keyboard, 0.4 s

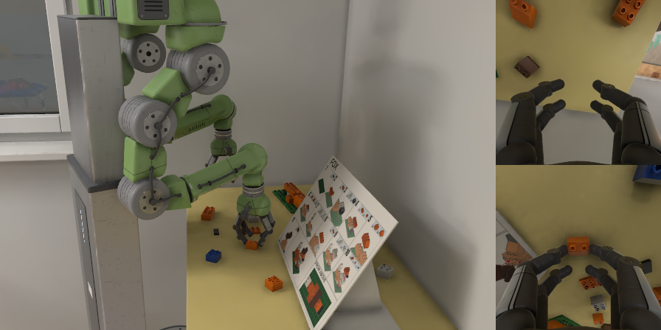R 26 630 1184, 4 99 13, -96 0 29, 28, tips 18 -21 147, 18 23 147, -18 19 146, -18 -18 146. L -82 580 1530, -1 100 0, -96 0 -27, 42, tips 19 29 147, 18 -29 147, -18 -29 147, -18 28 146. Base. Camera 654, 0 33 94, 100 -1 0

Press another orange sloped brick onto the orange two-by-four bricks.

R> x18 thumb 0 26 -13 index 0 -33 -22 middle 0 -31 -17 ring 0 31 -17 L> x1
